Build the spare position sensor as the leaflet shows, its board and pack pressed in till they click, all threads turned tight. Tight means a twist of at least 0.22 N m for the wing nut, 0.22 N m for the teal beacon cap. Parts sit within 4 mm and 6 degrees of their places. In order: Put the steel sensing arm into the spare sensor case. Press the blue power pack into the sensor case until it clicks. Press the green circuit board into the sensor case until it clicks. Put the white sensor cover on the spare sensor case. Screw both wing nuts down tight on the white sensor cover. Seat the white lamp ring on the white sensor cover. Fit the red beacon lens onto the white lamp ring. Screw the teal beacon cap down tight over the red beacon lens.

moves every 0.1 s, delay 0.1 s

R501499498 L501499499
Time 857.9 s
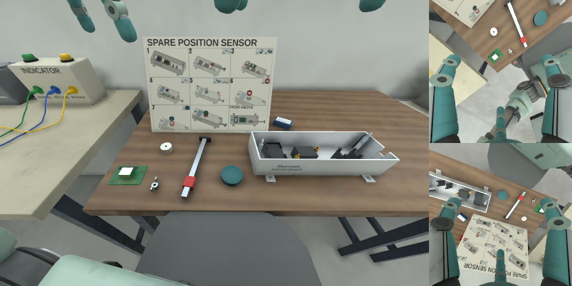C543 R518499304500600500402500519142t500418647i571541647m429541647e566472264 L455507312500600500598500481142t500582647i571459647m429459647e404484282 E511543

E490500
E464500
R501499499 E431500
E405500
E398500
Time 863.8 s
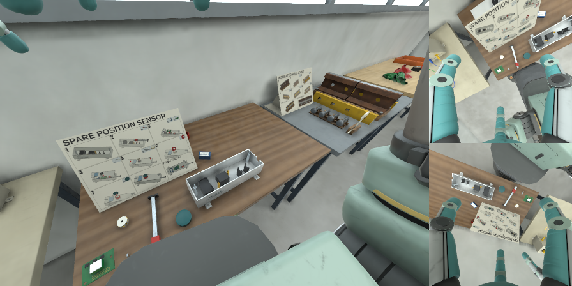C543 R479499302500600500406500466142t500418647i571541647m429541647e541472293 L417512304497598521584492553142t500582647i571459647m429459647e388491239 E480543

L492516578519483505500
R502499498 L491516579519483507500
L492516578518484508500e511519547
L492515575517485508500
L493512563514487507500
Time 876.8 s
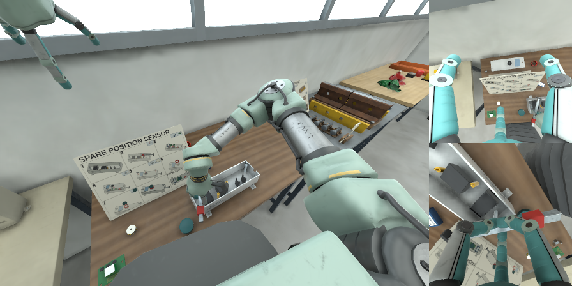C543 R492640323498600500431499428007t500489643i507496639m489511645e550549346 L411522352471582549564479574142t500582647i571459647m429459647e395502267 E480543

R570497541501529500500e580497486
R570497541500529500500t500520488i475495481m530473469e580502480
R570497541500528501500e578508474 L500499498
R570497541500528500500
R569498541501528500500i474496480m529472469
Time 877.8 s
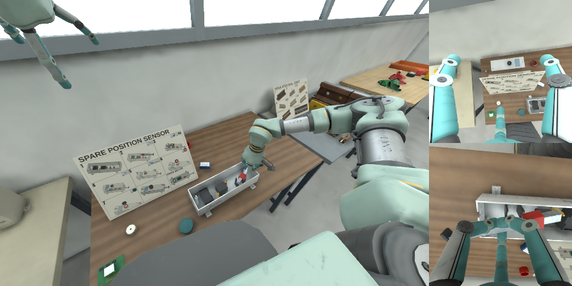C543 R545642356498600502400498494007t500489644i507496639m488510645e605553329 L411522352470582549564479574142t500582647i571459647m429459647e394502267 E480543

Rt500519488i473496479m529472468e497503502
R500501499
hold
hold
hold
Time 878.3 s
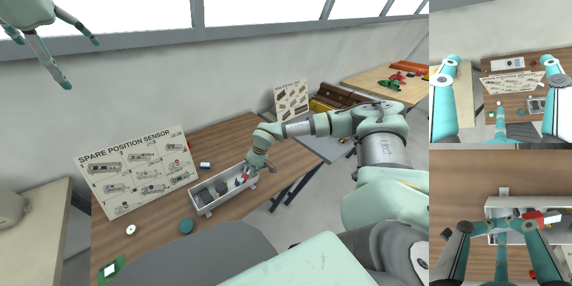C543 R548647357498600503400498499007t500489644i507495639m488510645e606555328 L410522352470582549564479574142t500582647i571459647m429459647e394502267 E480543

Rt500519489i473497478m529471468
hold
R498497498
hold
hold
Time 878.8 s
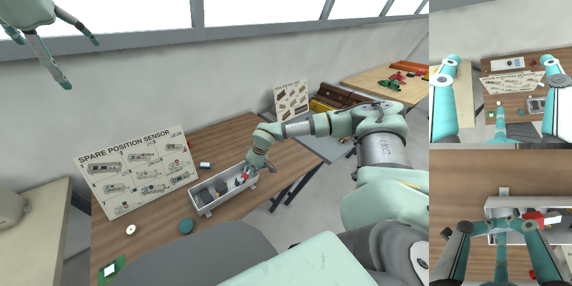C543 R548647357498600503400498499007t500489644i507495639m488510645e606555328 L411522352470582549564479574142t500582647i571459647m429459647e394502267 E480543

Ri472497477m529471468
R499497498
hold
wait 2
Rt500518490m528470469
Ri471498476
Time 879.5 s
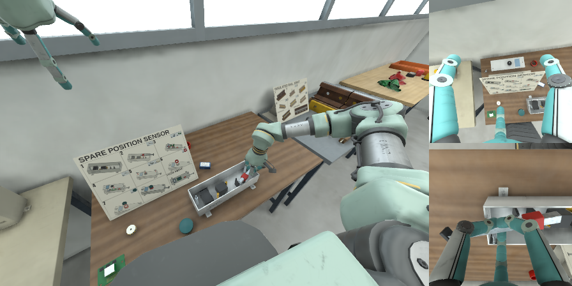C543 R548647357498600503400498499007t500489644i507495639m488510645e605555329 L411522352470582549564479574142t500582647i571459647m429459647e394502267 E480543

hold
hold
hold
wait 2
R499498498501503499500
R498500498503508499500
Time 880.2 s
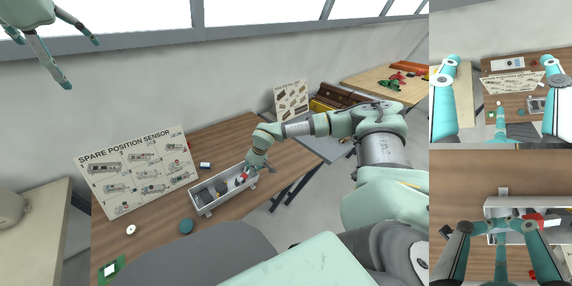C543 R548647357498600503400498499008t500488644i507495639m487509645e605555329 L411522352470582549564479574142t500582647i571459647m429459647e394502267 E480543

R497502497505513498500e498509501
R497503498506516498500t500518490i471498475m528471469
R498504498506516498500
R498504498505513499500
R499505497503509499500
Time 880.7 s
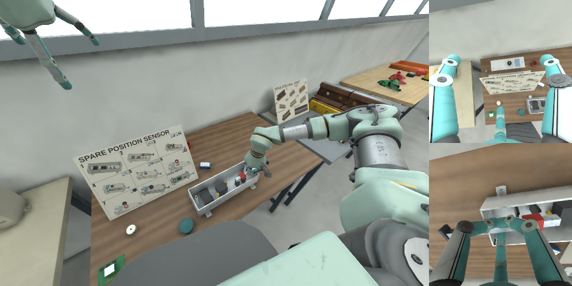C543 R547649357502600510401500517008t500488644i507495639m487509645e605558329 L410522352470582549564479574142t500582647i571459647m429459647e394502267 E480543

R499505498502505499500
R499505498
R499505499t500517490i470499474
R499505499
R499505498
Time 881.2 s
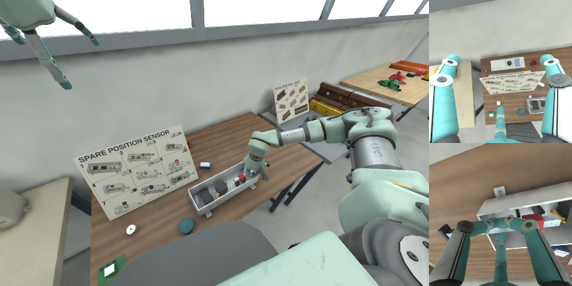C543 R547652357503599512403500523008t500488644i506495639m487509645e604560330 L411522352470582549564479574142t500582647i571459647m429459647e394502267 E480543

R500505498
R500505498
hold
R499501499
hold
